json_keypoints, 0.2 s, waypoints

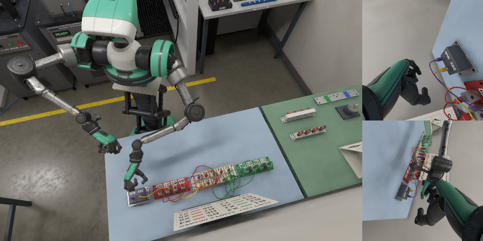R 477 10 1084, 70 9 -71, -12 99 1, 24, tips 16 20 106, 16 75 108, 6 43 74, -10 40 66, -21 39 59. L 596 186 1009, 58 61 -54, -72 69 0, 24, tips 16 -19 106, 16 -75 108, 6 -43 74, -10 -40 66, -22 -39 59. Base. Camera 705 451 2021, -46 -12 -88, -20 98 -3
{"right": {"points": [393.1, -1.6, 1169.1, 479.3, -12.4, 1083.4, 473.8, 31.7, 1083.8], "thumb": [16.3, 19.5, 106.3], "index": [16.2, 74.9, 108.1], "middle": [6.2, 43.1, 73.8], "ring": [-10.0, 40.4, 65.8], "little": [-21.3, 38.8, 59.5]}, "left": {"points": [525.8, 112.5, 1073.6, 579.8, 201.1, 1009.3, 612.0, 170.5, 1009.5], "thumb": [16.3, -19.5, 106.3], "index": [16.3, -74.5, 107.8], "middle": [6.4, -43.3, 74.0], "ring": [-9.7, -40.2, 66.0], "little": [-21.6, -38.8, 59.2]}, "base": [0.0, 0.0, 0.000]}

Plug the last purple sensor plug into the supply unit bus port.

{"right": {"points": [392.4, -1.1, 1169.4, 478.7, -12.2, 1083.8, 473.1, 32.2, 1084.1], "thumb": [16.7, 19.4, 106.7], "index": [16.1, 74.9, 108.0], "ring": [-10.0, 40.3, 65.5], "little": [-21.1, 38.8, 59.4]}, "left": {"points": [485.4, 156.9, 1102.4, 542.9, 240.5, 1034.4, 573.2, 207.9, 1034.6], "thumb": [16.3, -19.4, 106.3], "index": [16.8, -74.9, 107.6], "middle": [6.4, -43.3, 74.1], "ring": [-9.8, -40.3, 65.4], "little": [-21.0, -38.8, 58.4]}}
